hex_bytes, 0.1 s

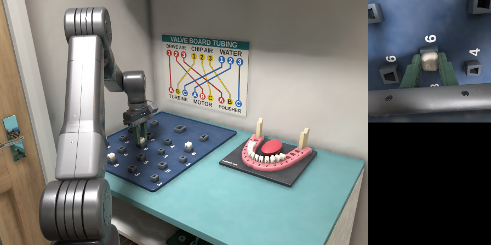R -182 558 1149, 0 100 -1, -61 0 -79, 25. Base. Camera 595, -1 40 92, 100 4 0

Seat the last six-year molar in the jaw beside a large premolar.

8008007DA800800800FFF800800800
